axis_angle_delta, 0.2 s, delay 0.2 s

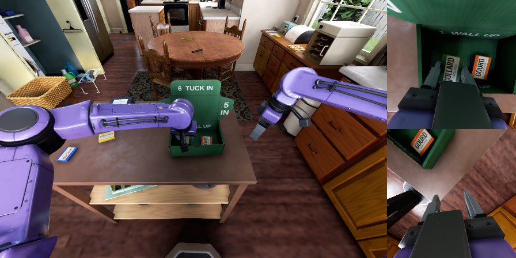R 520 -232 948, 7 18 -98, 81 -59 -5, 60. L 549 49 870, 37 -3 -93, -7 -100 0, 50. Base. Head 2 46. Camera 131 2 1349, 70 2 -72, 3 -100 0

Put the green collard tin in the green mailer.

left position: 0.0 0.1 -4.6; rotation: -0.29 -0.93 -0.23 0.3; gripper: 4.4
base: 0.0 0.0 0.0
